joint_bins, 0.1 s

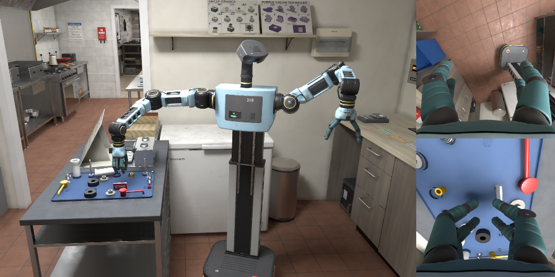R joints 77 85 -97 76 94 -71 -23, 397 -584 103, -1 0 -100, 97 22 -1, 22, tips 19 -19 130, 19 19 131, -19 19 131, -19 -19 131. L joints 20 129 -21 106 -54 84 -90, 346 478 367, 0 0 -100, 0 -100 0, 112, tips 19 66 131, 19 -66 131, -19 -66 131, -19 66 131. Torso joints 831. Base. Camera 1867 301 820, -91 -26 -31, -27 96 1

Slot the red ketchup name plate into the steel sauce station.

127 126 129 126 127 128 126 50 128 128 128 128 128 128 128 128 128 128 128 128 128 128 128 128 128 128 128 255 128 128 128 128 128 128 128 128 128 128 128 128 128 128 128 128
